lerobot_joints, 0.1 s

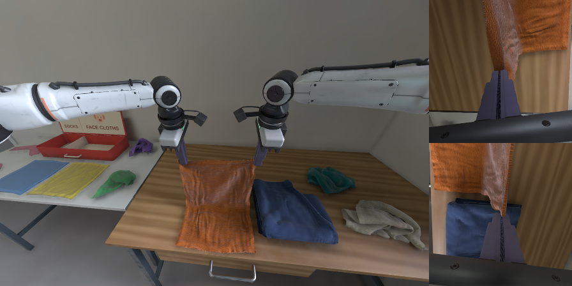R joints 118 22 -112 84 105 -76 -33, 558 -107 1070, 23 0 -97, 97 0 23, 2. L joints 110 32 -103 88 96 -81 -35, 558 157 1055, 22 0 -97, -97 1 -22, 2. Torso joints 395. Base. Head 5 32. Camera 159 8 1386, 84 8 -53, 9 -100 0
{"right_j1.pos": 117.6, "right_j2.pos": 22.5, "right_j3.pos": -111.7, "right_j4.pos": 84.3, "right_j5.pos": 105.3, "right_j6.pos": -75.8, "right_j7.pos": -32.7, "right_grip.pos": 2, "left_j1.pos": 110.2, "left_j2.pos": 31.8, "left_j3.pos": -103.1, "left_j4.pos": 88.0, "left_j5.pos": 96.4, "left_j6.pos": -81.1, "left_j7.pos": -35.3, "left_grip.pos": 2, "t1.pos": 394.9, "forward.pos": 0.0, "left.pos": 0.0, "turn_left.pos": 0.0, "pan.pos": 5.1, "tilt.pos": 32.0}

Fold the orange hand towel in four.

{"right_j1.pos": 115.6, "right_j2.pos": 21.8, "right_j3.pos": -112.3, "right_j4.pos": 82.4, "right_j5.pos": 103.3, "right_j6.pos": -73.9, "right_j7.pos": -32.8, "right_grip.pos": 0, "left_j1.pos": 108.2, "left_j2.pos": 30.8, "left_j3.pos": -103.6, "left_j4.pos": 85.7, "left_j5.pos": 94.5, "left_j6.pos": -79.1, "left_j7.pos": -36.2, "left_grip.pos": 0, "t1.pos": 394.9, "forward.pos": 0.0, "left.pos": -0.1, "turn_left.pos": 0.0, "pan.pos": 5.1, "tilt.pos": 32.0}
